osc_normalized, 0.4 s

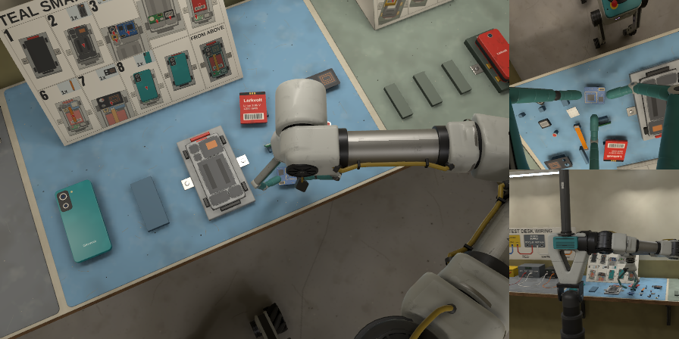R 410 -287 26, 0 0 -100, 75 66 0, 48, tips 0 -30 167, 27 15 168, -26 15 168. Base. Camera 115 -80 993, 33 -14 -93, -42 -91 -1

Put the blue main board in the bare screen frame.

[-0.007, 0.008, -0.170, -0.002, 0.001, -0.014, 0.46, 0.000, 0.000, 0.000, 0.000, 0.000, 0.000, 0.000, 0.000, 0.000, 0.000, 0.000, 0.000]
